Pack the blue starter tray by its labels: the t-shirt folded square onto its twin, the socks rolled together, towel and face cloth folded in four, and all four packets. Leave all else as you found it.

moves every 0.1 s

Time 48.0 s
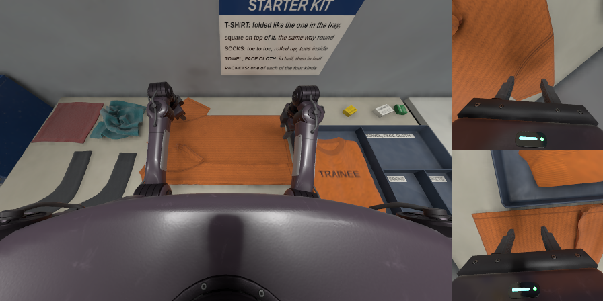C563 R563649352500600500501500400056e552619266 L439648378501593538438471573056e442617269 E500563

R500499515 L501499514506486496500
R500500515 L501499515504485494495
R500500515 L502500516503485493500
R500501515500500500495 L502502515502485493500
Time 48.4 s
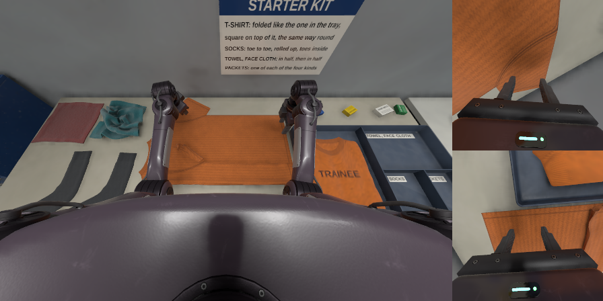C563 R563649358500600500501500400056e553616272 L440648384500590543423472557051e443616272 E500563

R500502515 L502502515501485492500
R500502515 L501502516501485492495
R499502516 L502503517501486492500
R499503516 L501504517501485493500
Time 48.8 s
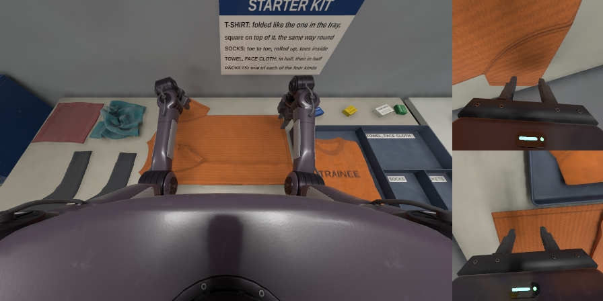C563 R563651366500600500501500400051e554613278 L440650393500589545408483535046e446612278 E500563

R500504516 L501504518502485493500
R500504516500500500495 L501505518502485492495
R500503516 L502505518501485492500
R499503515 L502505518501486493500
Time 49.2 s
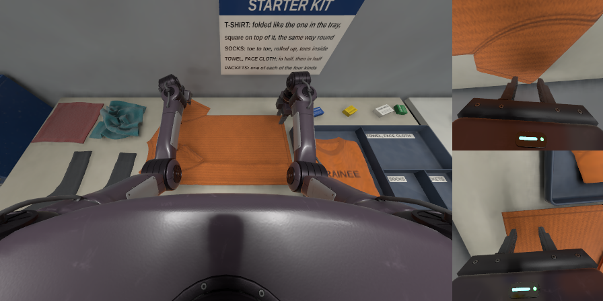C563 R563653374500600499502499400046e556609284 L441652401500589547401494512041e450606286 E500563

R499503512 L501504514501488494500
R500502508 L501503509501491496500
R500501503 L501500504501496498500
hold
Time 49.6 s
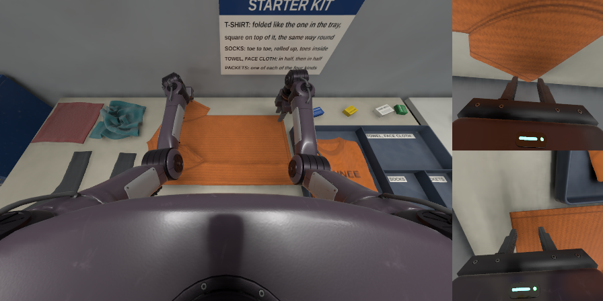C563 R563654378500600499502499400046e556606288 L442654406499588547400500499041e451602290 E500563

hold
hold
hold
hold
R499498499
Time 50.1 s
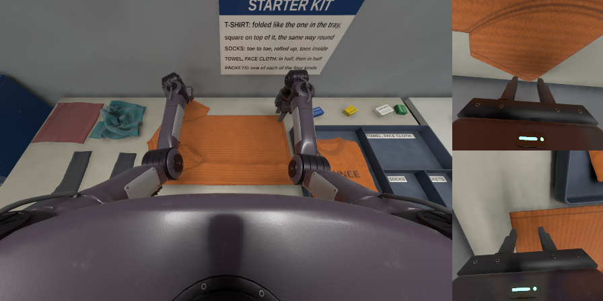C563 R563654378500600499502499400046e556606288 L442654406499588548400500499041e451602290 E500563

hold
hold
hold
R500507501 L498506506
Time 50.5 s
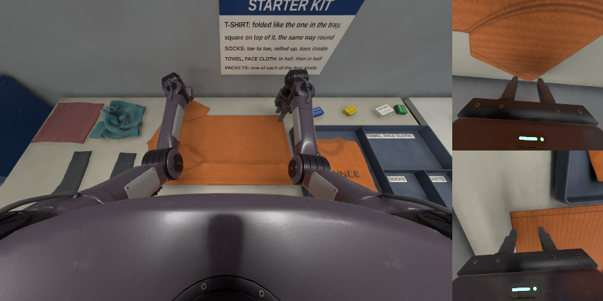C563 R563654378500600499502499400046e556606288 L442654406499588548400500499041e451602290 E500563

R501515504 L497513513
R501518506 L497515516
R501516505 L497513514
R500508502 L498506507
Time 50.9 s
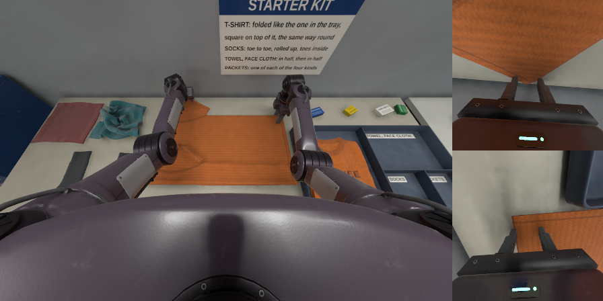C563 R563662381500600499501499400046e557604290 L440661413499588547400500499041e448594298 E500563

hold
R499498498 L500498496
hold
hold
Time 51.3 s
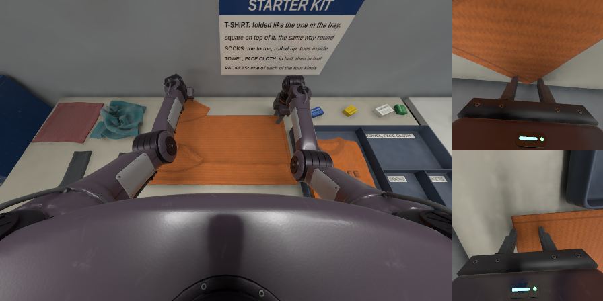C563 R563662381500600500501500400046e557604290 L440661413499588548400500499041e447593299 E500563

hold
R500500499
R500501499 L500500498
R500502498 L500501497
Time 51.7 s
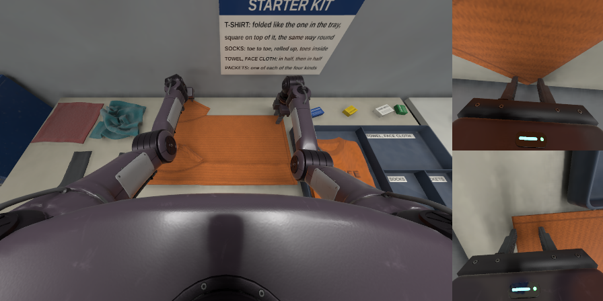C563 R563663381500600499502499400046e558604290 L441661413500588548400500499041e447593299 E500563

R499502498 L499501497
R499503498500500500497 L499500498500500500497
R500503498 L499500498500500500509
R500503498 L500500498
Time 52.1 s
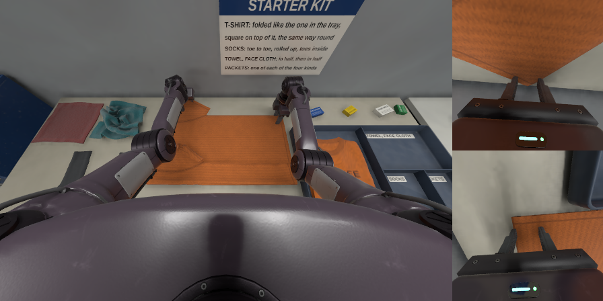C563 R563663381500600500502500400046e558603291 L440662414500588548400500499041e447592300 E500563

R500503498500500500496 L500501498
R500503498500500500509
L499502498
hold
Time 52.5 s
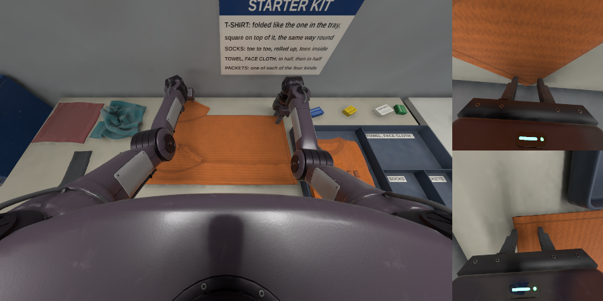C563 R563663381500600499502499400042e558603291 L440662414500588548400500499040e447592300 E500563

hold
hold
L500501497
R499502498501500500493 L500501497500500500494
R499503496
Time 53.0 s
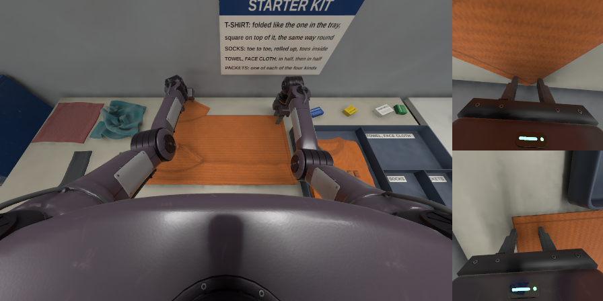C563 R563663381500600500501500400045e558603291 L440662414500588548400500499040e447592300 E500563

R500503495500500500490 L500501497500500500490
R500503494
R499503494 L500501497499500500492
R499503494500500500490
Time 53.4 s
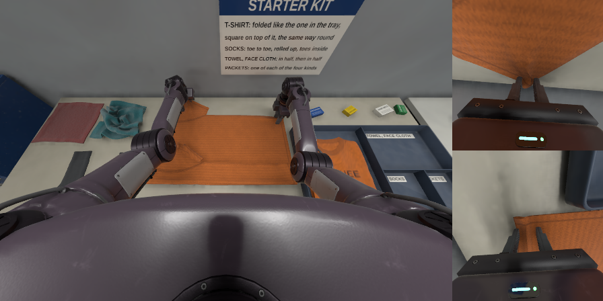C563 R563663380500600500501500400035e558605290 L440662414500588548400500499024e447592300 E500563

R500503495500500500490 L499501498500499500495
R500503495500500500490
R499504495500500500490 L500502497500500500494
R499504495500500500493
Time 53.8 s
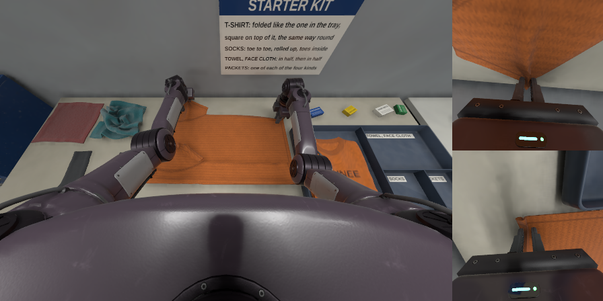C563 R563663379500600500501500400015e557606288 L440662414499588548400500499013e447592300 E500563

R500503494500500500492 L500503497500500500494
R500504494500500500494 L500503497499500500494
R499504495
L499504497
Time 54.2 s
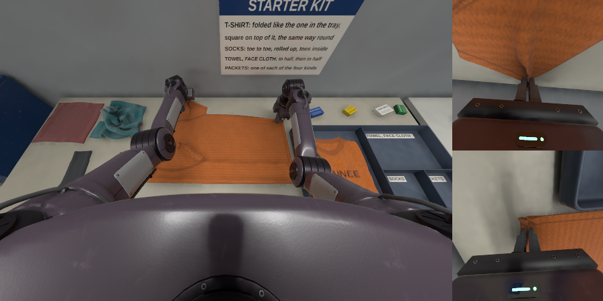C563 R563663378500600500501500400005e557607287 L441662414500588548400500499005e447592300 E500563

hold
R500504497499500500490
hold
R500504497
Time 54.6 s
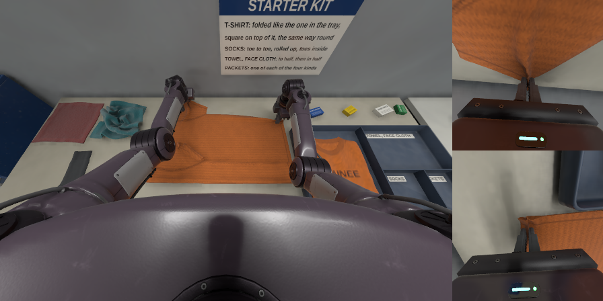C563 R563663378500600500502500400004e557607287 L440662414500588548400500499005e447592301 E500563

hold
hold
Le496502501
L499503497e491505499
L499503497500500500500e487504499
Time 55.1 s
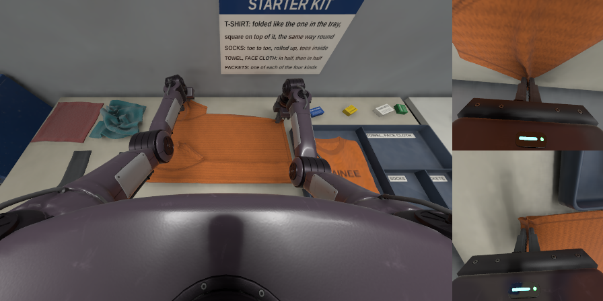C563 R563662378500600500502500400004e557607287 L440661414499588548400500499005e445593300 E500563

Le485500500
Le485499502
Le485496504
Le486494505
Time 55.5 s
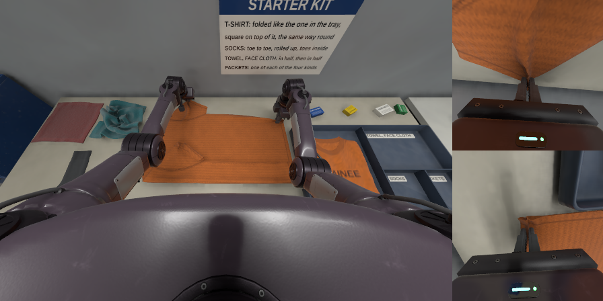C563 R563663378500600500502500400004e557607287 L440662414499588548400500499004e439594299 E500563

L500503497e487491506
Le488489508
Le489487509
Le492486510
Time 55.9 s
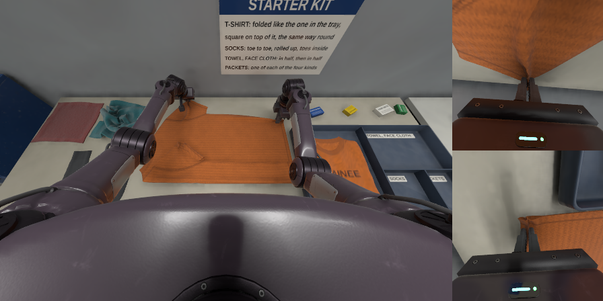C563 R563663378500600500502500400004e557607287 L441662414499588548400500499005e433592300 E500563

Le495484511
Le497483512
L500504497e500481512
Le503481511
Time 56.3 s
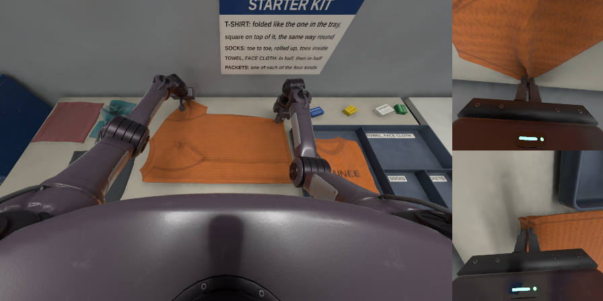C563 R563663378500600500502500400004e557607287 L441662415499587549400500499005e430586304 E500563

Le506481511
Le509482511
R500503497 L499500495e504487507
R499500497500500500500 L499491494e492496501
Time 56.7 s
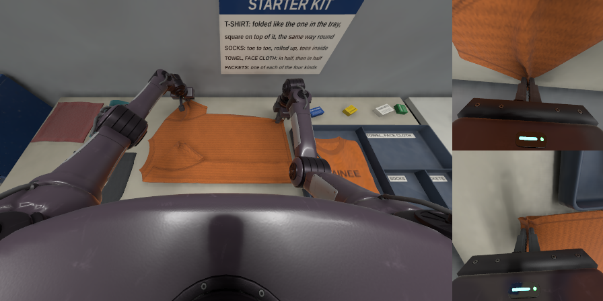C563 R563662377500600500502500400004e557607287 L441661415499588548400500499004e430580307 E500563

R499496495 L499479492e480502496
R499491494501500500500 L500467488e473503493
R500487493 L499462484e475502492
R500487493502501500500 L499462482500500500500
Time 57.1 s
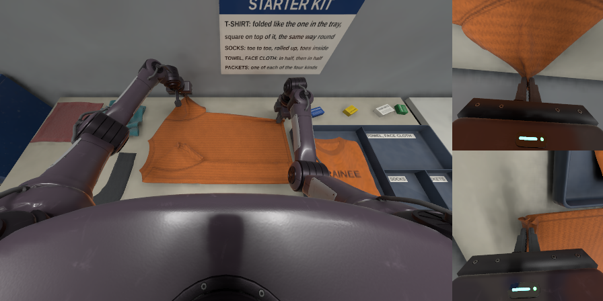C563 R563659375500600501501501400004e557609284 L440648409499588548400500499004e418582302 E500563

R500489493 L500465481
R500490493502500500500 L501468480
R501490493 L501470477
R500490492502500500500 L501470473
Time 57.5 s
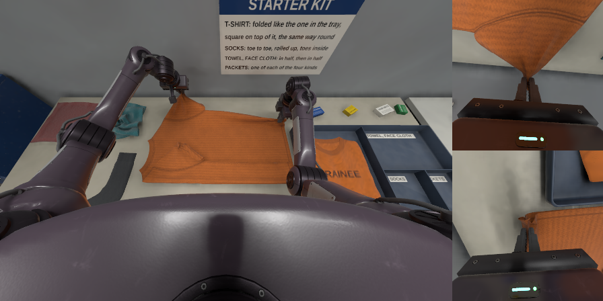C563 R563654372500600504501504400004e556611280 L440634400499588548400500499004e410583298 E500563

R500491490502500501500 L501472468e485498493
R500492489502500501500 L501476465e485498493
R500493489503500500500 L500480464e485498492
R500494489 L501486464e483494492
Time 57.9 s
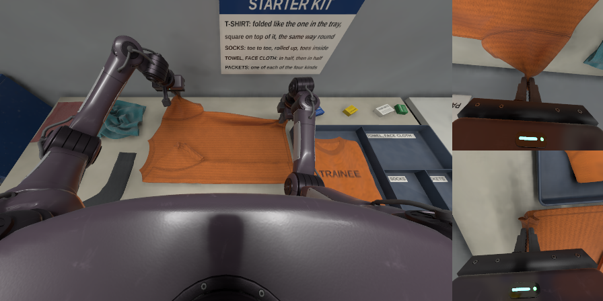C563 R563651368500600508501508400004e554614276 L440624386499587548400500499004e402583293 E500563

R500495488503500500500 L501489463e479489491
R500495488503500500500 L501491462e477484490
R500496487503500500500 L501493460e475479489
R501497487503500500500 L501495459e475477488
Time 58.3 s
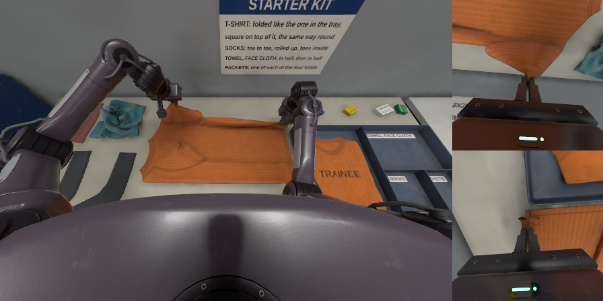C563 R563649363500599512501512401004e553617270 L441621370499587548400500499004e391577288 E500563

R501498487503500500500 L501498459e478479487
R500498488504500500500 L502500460e483484487
R500500488505500500500 L502503461e484487486
R501501488506500500500 L501507461e485487485
